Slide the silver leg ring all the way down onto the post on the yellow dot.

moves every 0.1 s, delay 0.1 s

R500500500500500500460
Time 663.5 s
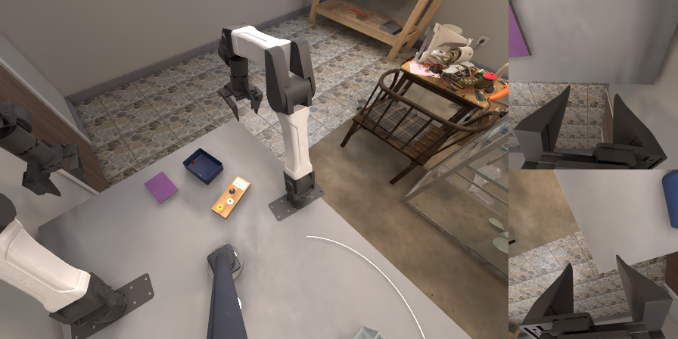C558 R494634389502600496414499449075 L366635314501600499414501449075

R496500495499504500460
R488500486498511499460
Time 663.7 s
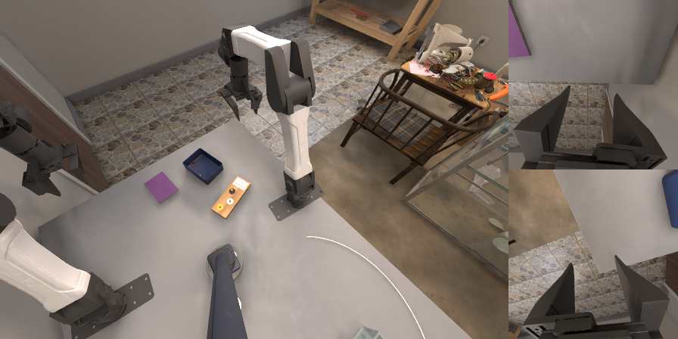C558 R493634388501600496413499451049 L366635314501600499414501449075

R479502473497521498470
R470504461495529498500
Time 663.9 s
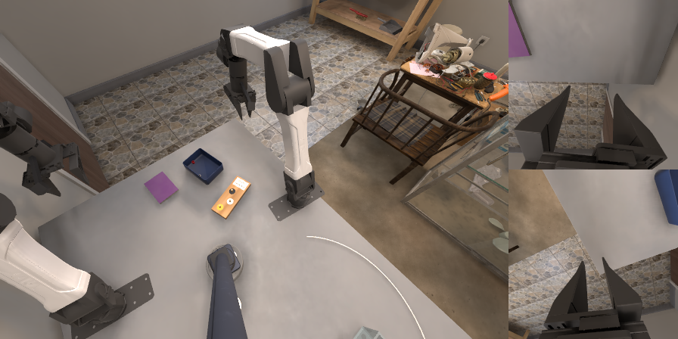C558 R490634384502600494408500462019 L366635314501600499414501449075

R465505453493535499500
R462505452493537499500
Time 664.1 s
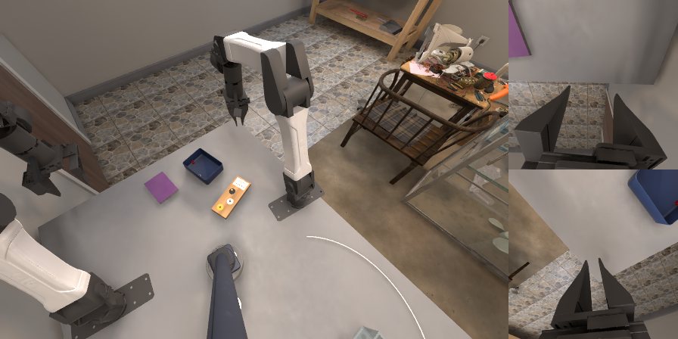C558 R483636375501599489401500484019 L366635314501600499414501449075

R461507452493537500500
R461510453494537501500
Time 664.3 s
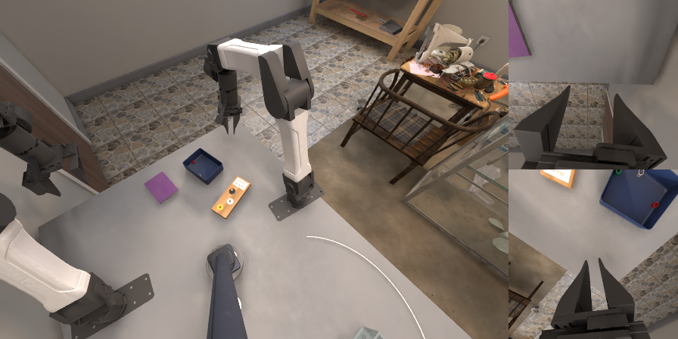C558 R476637366499599484400500509019 L366635314501600499414501449075

R463512455494536502500
R464514456494535502500
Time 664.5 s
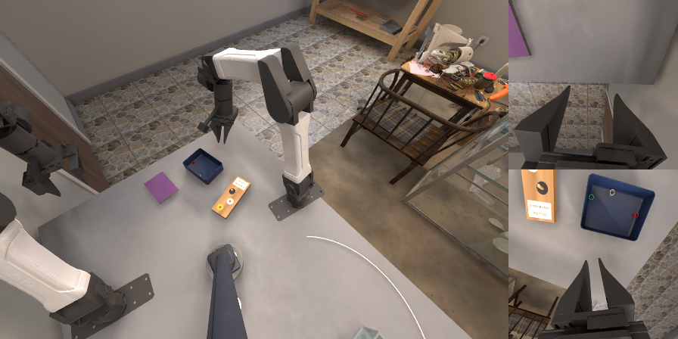C558 R468640357493598481406500534019 L366635314501600499414501449075

R470513465495529503500
R479509475497521502500
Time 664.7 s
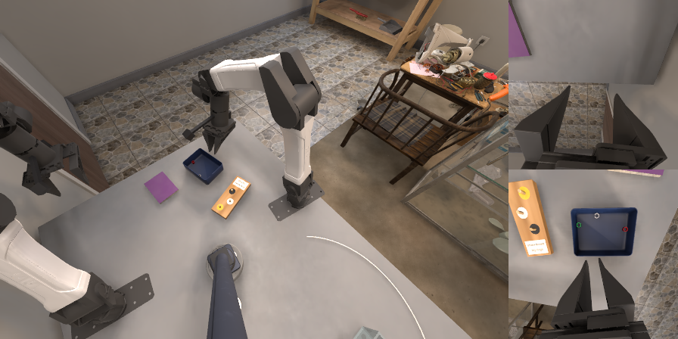C558 R462643350488597480415500553019 L366635314501600499414501449075

R489505486498512501500
R495501493499505501500
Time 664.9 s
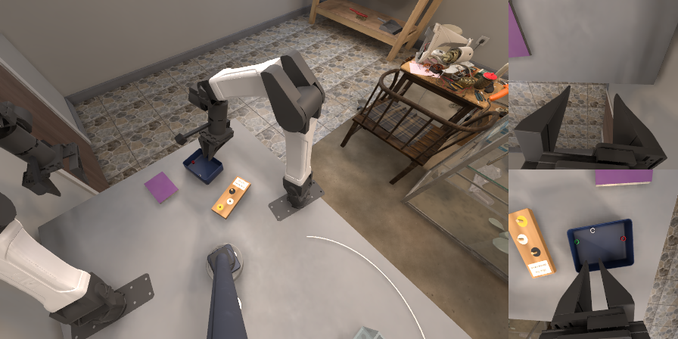C558 R459644347485597480421501561019 L366635314501600499414501449075

hold
hold
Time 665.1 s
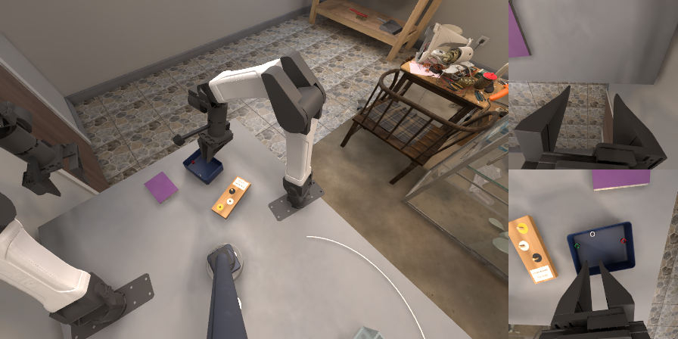C558 R459644346485597479421501562019 L366635314501600499414501449075

hold
R496501496
R492503493499500500500
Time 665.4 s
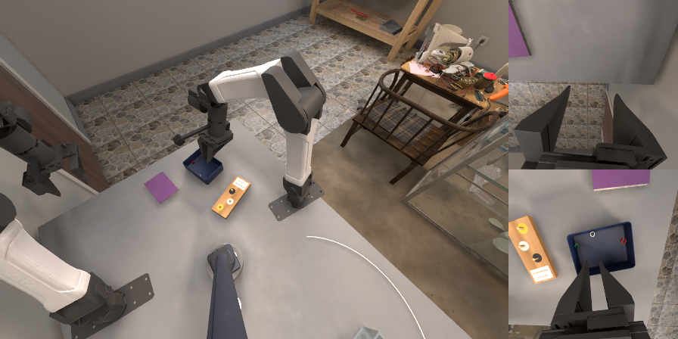C558 R459644346485597479421501562019 L366635314501600499414501449075

R489507490498500499500
R487512489498500498500
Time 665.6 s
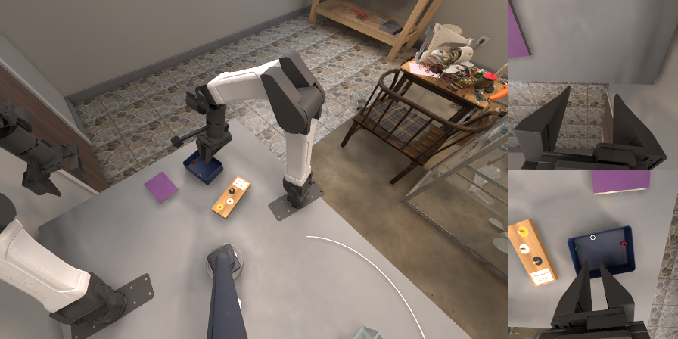C558 R457645344485597478421502562019 L366635314501600499414501449075

R486517489498500498500
R487519491498500499500
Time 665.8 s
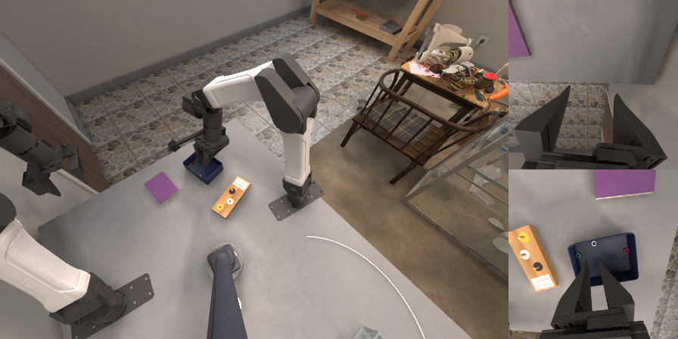C558 R455648342487596477421504561019 L366635314501600499414501449075

R491519494
R495517495
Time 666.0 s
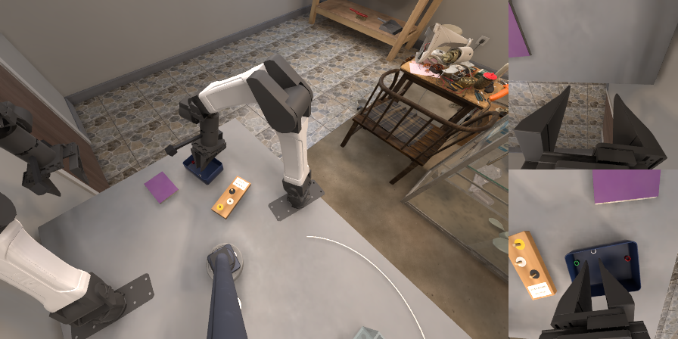C558 R453652341487596476421504561019 L366635314501600499414501449075

R497514496
R498511497
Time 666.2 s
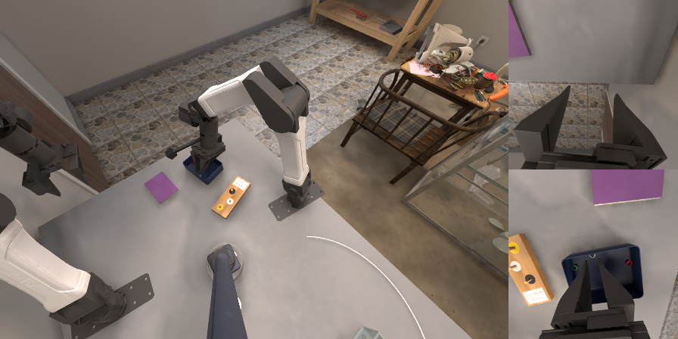C558 R452654340487596476421504561019 L366635314501600499414501449075

hold
hold
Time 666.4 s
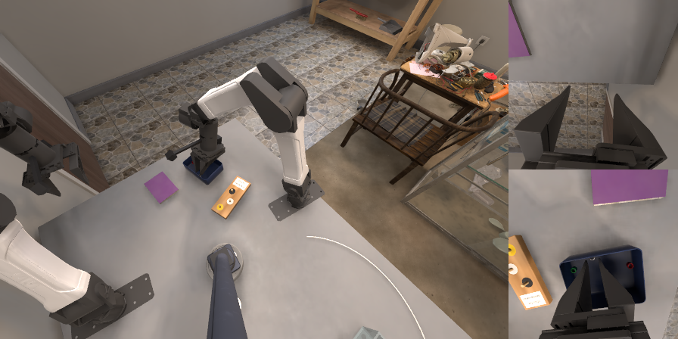C558 R452655340487596476421504561019 L366635314501600499414501449075

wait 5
R500504497
R500506496
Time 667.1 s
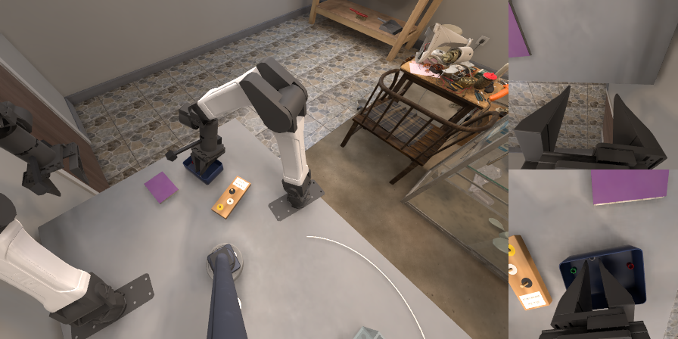C558 R452655340487596477421504561019 L366635314501600499414501449075

R500509496
R499509497
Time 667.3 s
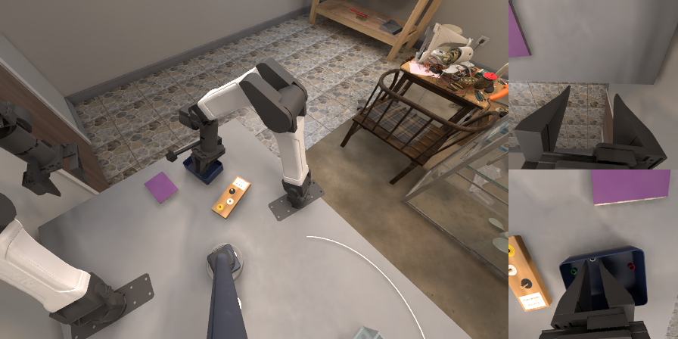C558 R452657339487596476421504561019 L366635314501600499414501449075

R499508498
hold
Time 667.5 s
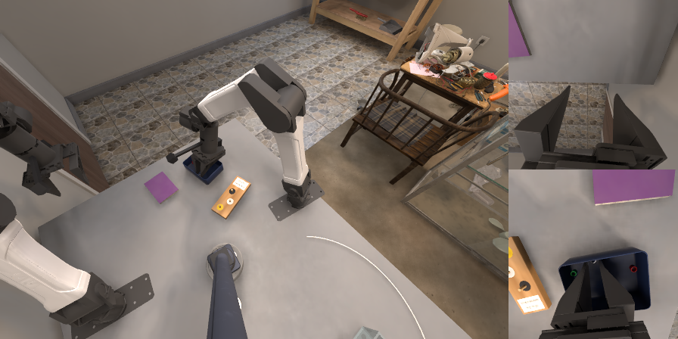C558 R452658339487596476421505561019 L366635314501600499414501449075

R500504498
R500503498
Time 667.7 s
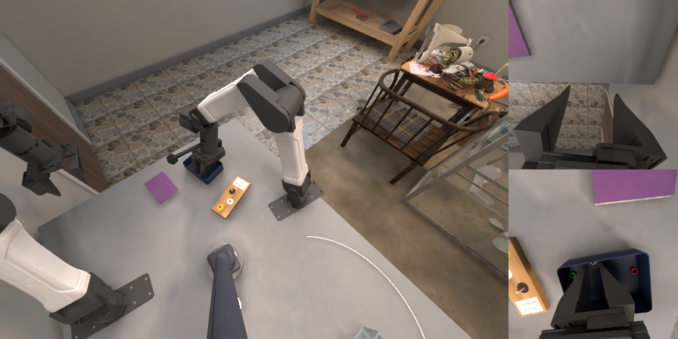C558 R452659339487596476421504561019 L366635314501600499414501449075

hold
hold
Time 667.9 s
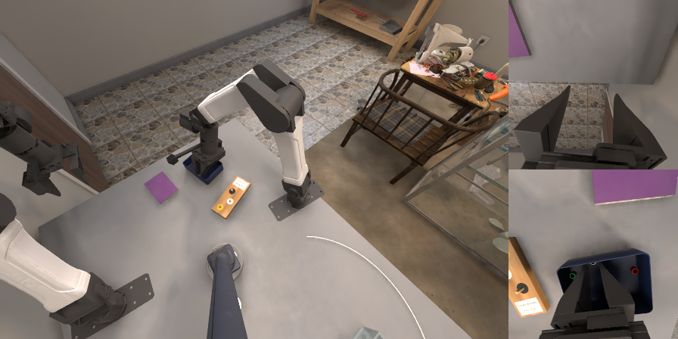C558 R452659339487596477421504561019 L366635314501600499414501449075

R500502499499500499489
hold
hold
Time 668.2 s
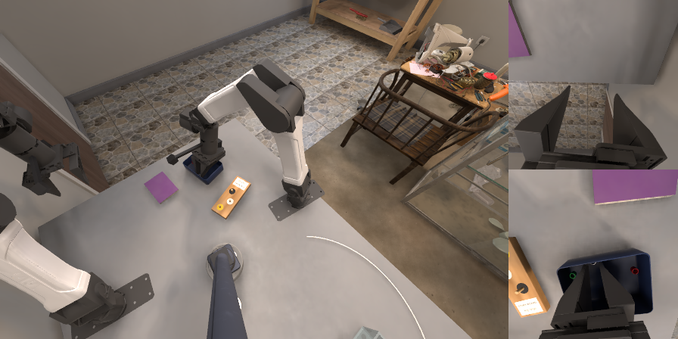C558 R452659339488596476421505562009 L366635314501600499414501449075

R499501498
hold
R499501499499500500497
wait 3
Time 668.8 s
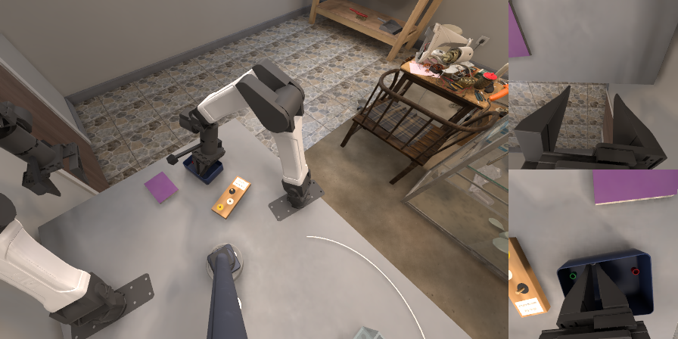C558 R452659339487596476421505561009 L366635314501600499414501449075

R501494500
R502485501
R505469501500498500500
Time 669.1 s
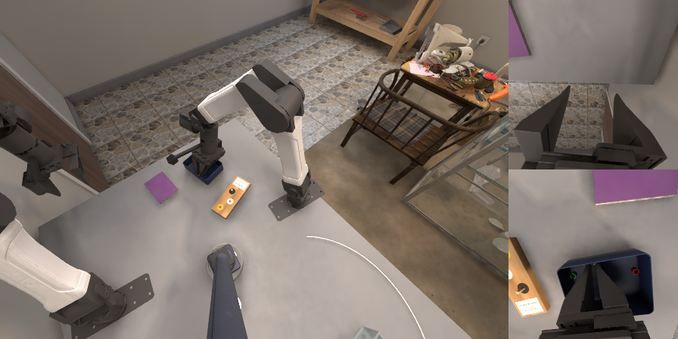C558 R452658339488596476421506561009 L366635314501600499414501449075

R510456499500496501500
R517458484501491502500
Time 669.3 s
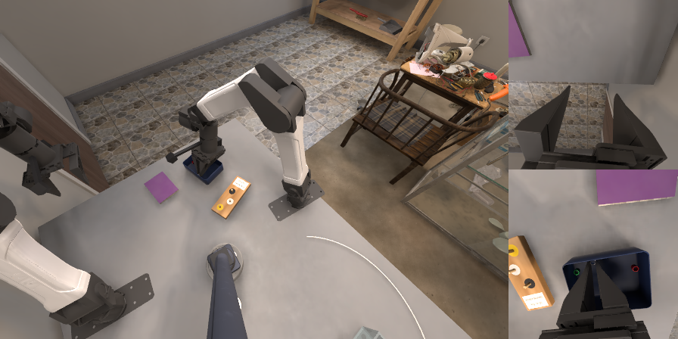C558 R454652339489596475420507560009 L366635314501600499414501449075

R524471467500486501500
R529484456500484500500
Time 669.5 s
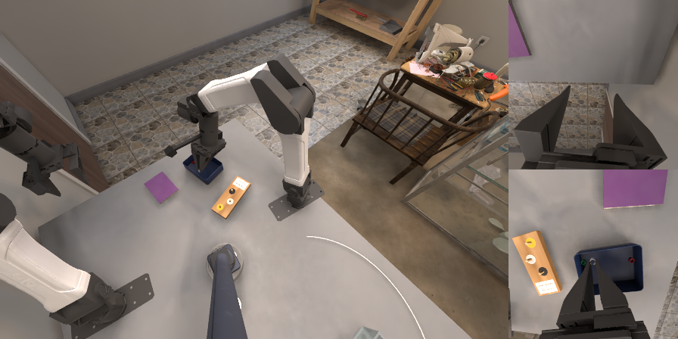C558 R457644335489596475416505554009 L366635314501600499414501449075

R532495452500484500500
R534503451500483500500
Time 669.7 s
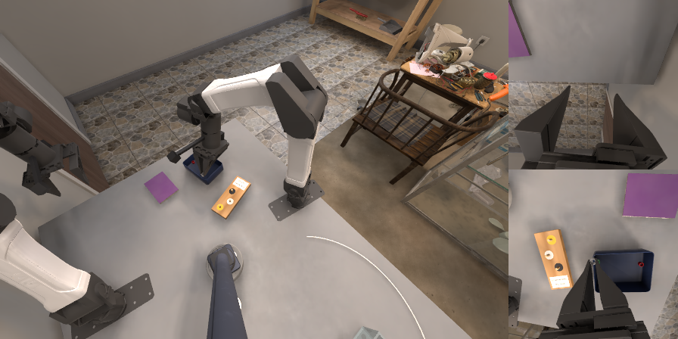C558 R463642326492596474411505545009 L366635314501600499414501449075

R533509456500484499500
R521513472500490499500
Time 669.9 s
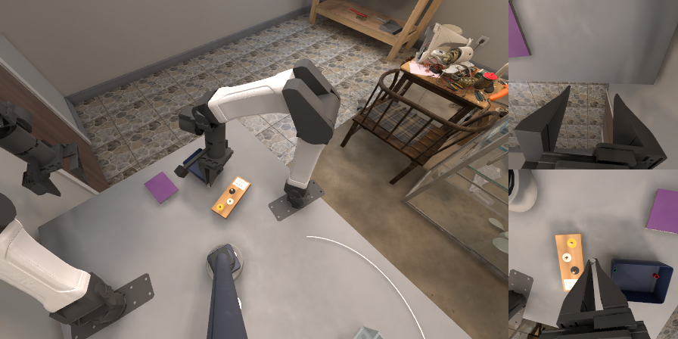C558 R470643317495596473406505534009 L366635314501600499414501449075

R512515485500495500500
R505510494
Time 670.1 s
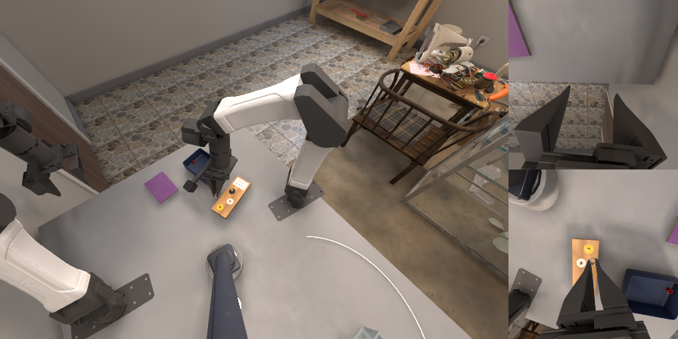C558 R473646312498596472404506529009 L366635314501600499414501449075

R502504497
hold
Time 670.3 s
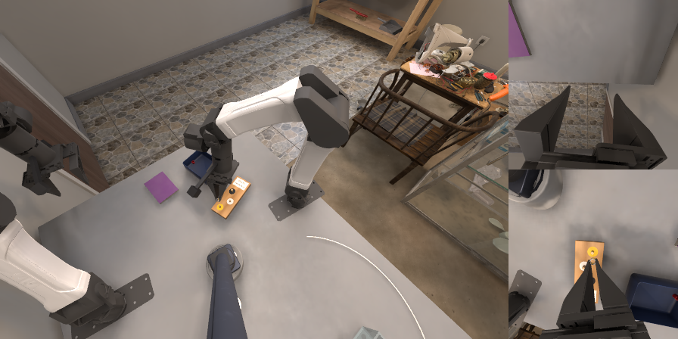C558 R474647311498596472404506528009 L366635314501600499414501449075

R500500500
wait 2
R500503498501499501500
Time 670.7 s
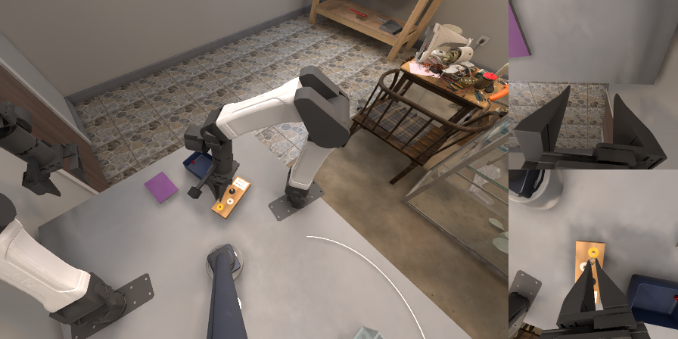C558 R474647311498596472404506528009 L366635314501600499414501449075

R499506497501499502500
R499508496501499503500
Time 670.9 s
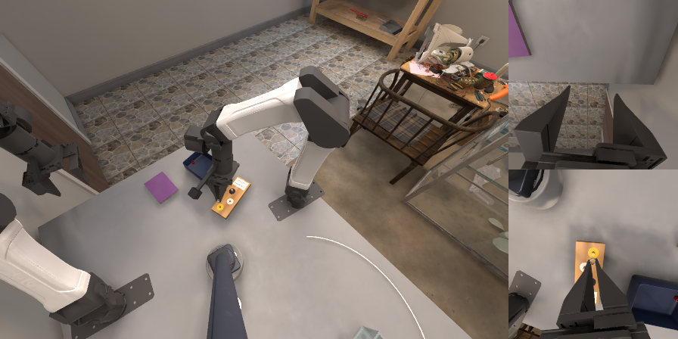C558 R474649311497596473404505527009 L366635314501600499414501449075

R499509497501499503500
R500508498501499503500
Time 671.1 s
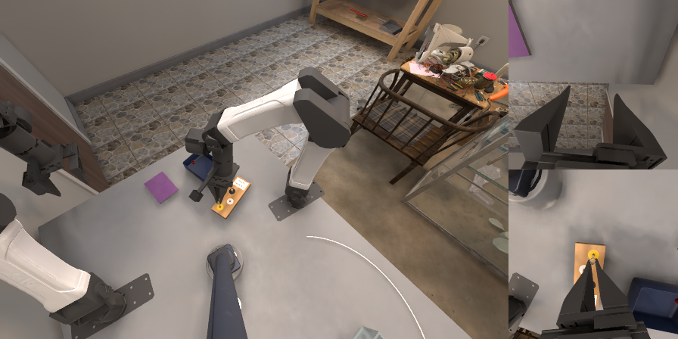C558 R474651310496596473404503526009 L366635314501600499414501449075

R500505499
hold
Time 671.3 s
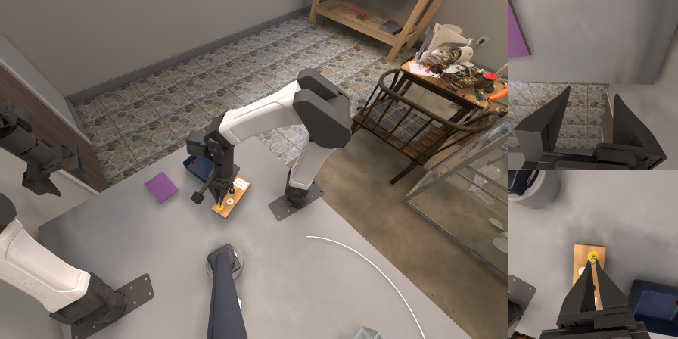C558 R474652310495596474403502526009 L366635314501600499414501449075

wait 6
R500502499
R499504499
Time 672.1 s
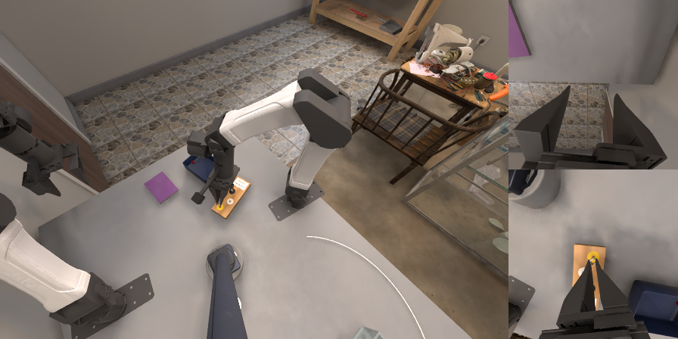C558 R474652310495596474404502526009 L366635314501600499414501449075

R499506499500499500500
R500507500
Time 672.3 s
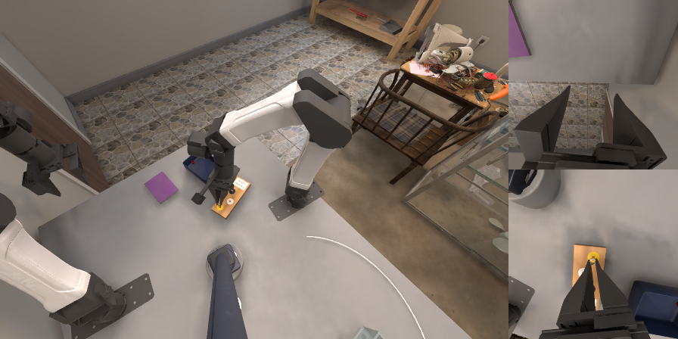C558 R474652310494596474403501526009 L366635314501600499414501449075

R501508500
R501508499
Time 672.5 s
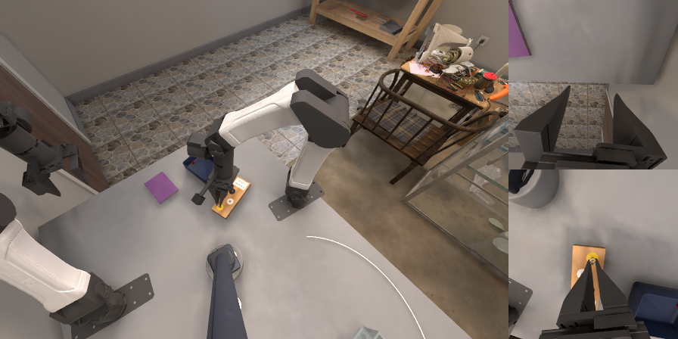C558 R474654310494596474403501526009 L366635314501600499414501449075

R500508499
R500508500
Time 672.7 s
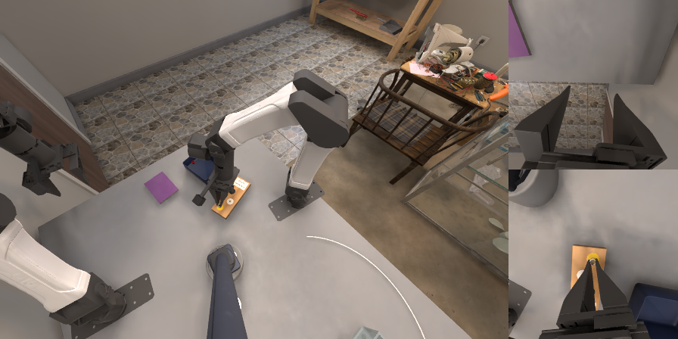C558 R474655310494596474403501526009 L366635314501600499414501449075

R501507499
R501505500
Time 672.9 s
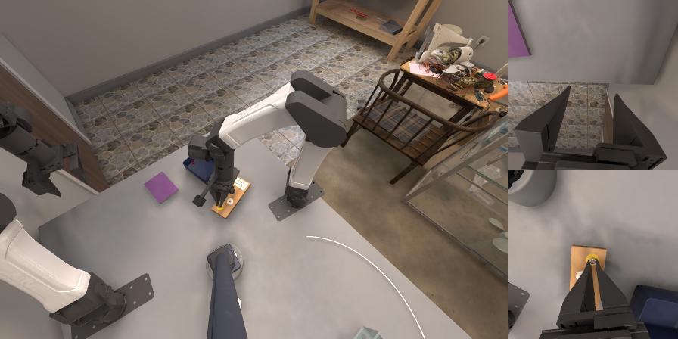C558 R474656310495596474403502526009 L366635314501600499414501449075

hold
hold
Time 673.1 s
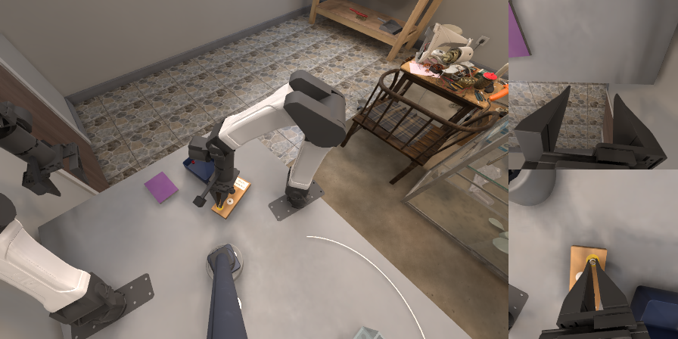C558 R474656310495596474403502526009 L366635314501600499414501449075

hold
hold
R500502499
R500500499500500500508
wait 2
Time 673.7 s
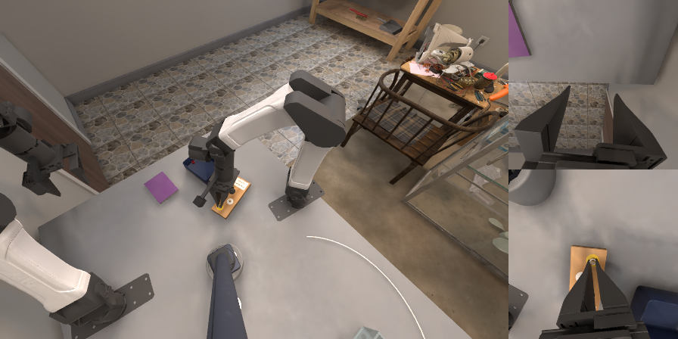C558 R474656310495596473403502526017 L366635314501600499414501449075

hold
R500499500
R501496500
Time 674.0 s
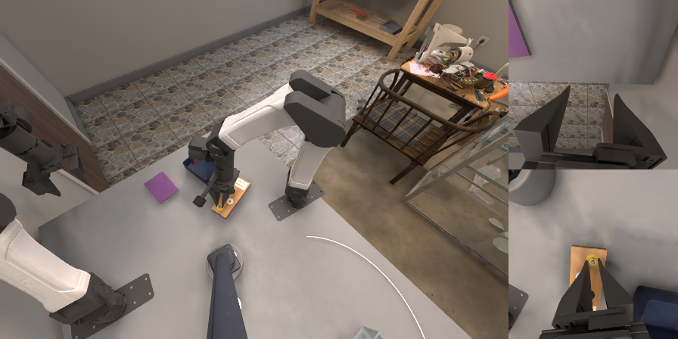C558 R474656310494596474403502526017 L366635314501600499414501449075

R501491499
R499482500
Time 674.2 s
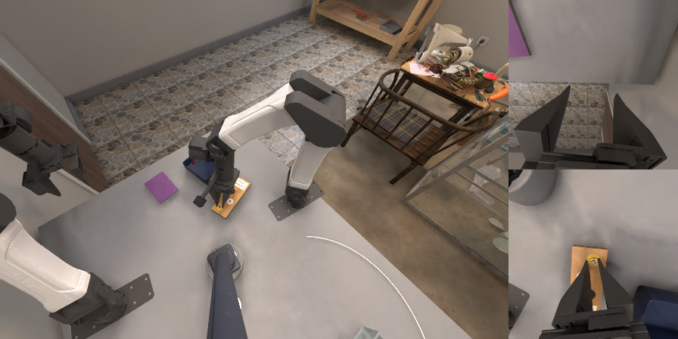C558 R474655310495596473403502526017 L366635314501600499414501449075

R498474501
R499467503
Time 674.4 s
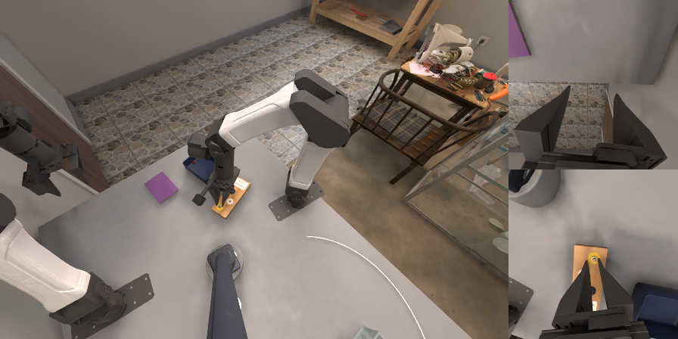C558 R474651310495596473403502526017 L366635314501600499414501449075

R501463506
R501465507
